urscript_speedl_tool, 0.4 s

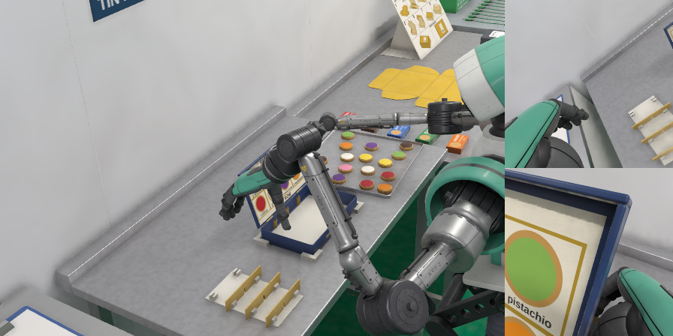R 6 1052 1733, -26 86 -43, -92 -8 39, 0, tips 15 39 124, 25 52 125, 6 53 124, -10 40 61, -21 40 55. L -39 755 1106, 0 100 0, 85 0 -53, 96, tips 15 12 123, 21 -106 124, 4 -106 125, -13 -107 122, -28 -104 102. Base. Camera 1089, -4 50 86, 100 7 0

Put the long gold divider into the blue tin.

speedl(in_tool([-0.122, -0.055, -0.150, -0.13, -0.01, 0.22]), a=5) # right
rq_move(255) # right
set_thumb([0.001, 0.003, -0.002]) # right
set_index([0.000, 0.000, 0.000]) # right
set_middle([0.000, 0.000, 0.000]) # right
set_ring([0.000, 0.003, -0.009]) # right
set_little([-0.002, 0.000, -0.007]) # right
speedl(in_tool([0.000, 0.000, 0.000, 0.00, 0.00, 0.00]), a=5) # left
rq_move(0) # left
set_thumb([0.000, 0.000, 0.000]) # left
set_index([0.000, 0.000, 0.000]) # left
set_middle([0.000, 0.000, 0.000]) # left
set_ring([0.000, 0.000, 0.000]) # left
set_little([0.000, 0.000, 0.000]) # left
set_base([0.000, 0.000, 0.000])
